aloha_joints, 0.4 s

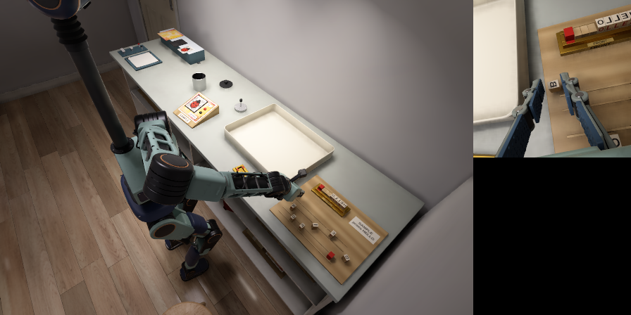R joints 106 65 61 115 -51 15 150, 443 -346 867, 66 9 -75, 12 -99 -1, 30. Torso joints 359. Base. Camera -96 -673 1714, 38 54 -75, 83 -55 3
[1.847, 1.134, 1.067, 2.010, -0.896, 0.256, 2.616, 0.22, 0.359, 0.000, 0.000, 0.000]

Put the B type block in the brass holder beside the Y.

[1.771, 1.143, 1.004, 1.979, -0.902, 0.202, 2.634, 0.22, 0.359, 0.000, 0.000, 0.000]
